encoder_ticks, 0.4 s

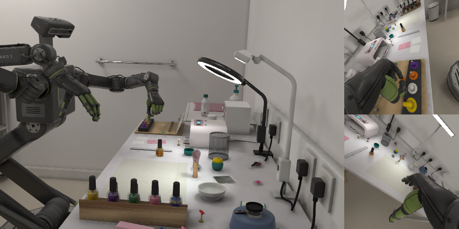R joints 44 120 -33 113 112 -58 6, 342 -477 203, 0 0 -100, 100 0 0, 96, tips 15 -12 123, 21 106 124, 4 106 125, -13 107 122, -28 104 102. L joints 70 55 -62 99 100 -70 -17, 477 185 61, -13 -9 -99, -52 85 -1, 0, tips 18 -36 107, 19 -54 108, 7 -43 70, -10 -41 63, -21 -40 56. Torso joints 236. Base. Camera 741 -1560 455, -9 97 -21, 100 9 3
2553,3417,1673,3333,3325,1383,2113,96,15,-12,123,21,106,124,4,106,125,-13,107,122,-28,104,102,2844,2673,1348,3173,3182,1255,1856,0,18,-36,107,19,-54,108,7,-43,70,-10,-41,63,-21,-40,56,236,0,0,2048

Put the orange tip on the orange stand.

2554,3417,1673,3333,3325,1384,2112,96,15,-12,123,21,106,124,4,106,125,-13,107,122,-28,104,102,2844,2662,1342,3228,3152,1269,1923,0,18,-37,105,19,-53,107,7,-43,70,-10,-41,63,-21,-39,56,236,0,0,2048
